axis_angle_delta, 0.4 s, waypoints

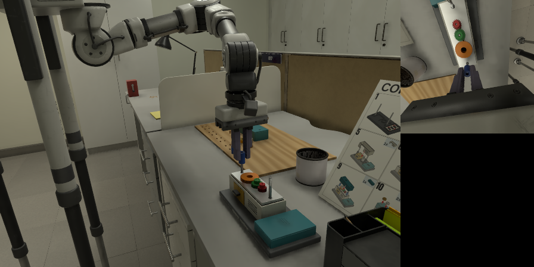R 538 -330 113, 0 0 -100, -100 0 0, 14. Base. Camera 263 -887 382, 28 90 -32, 94 -32 -7

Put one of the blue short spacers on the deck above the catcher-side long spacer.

position: 0.0 0.0 -0.9; gripper: 1.2
base: 0.0 0.0 0.0
